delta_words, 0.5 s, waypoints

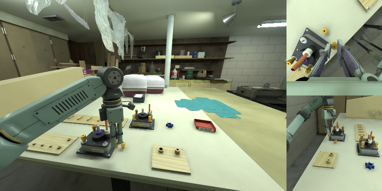R -110 276 322, 0 100 0, 49 0 -87, 18. Base. Camera 372, 0 28 96, 100 0 0

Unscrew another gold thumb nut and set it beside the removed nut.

R right 3 down 50 near 1 cw 2 close 6 B500500500
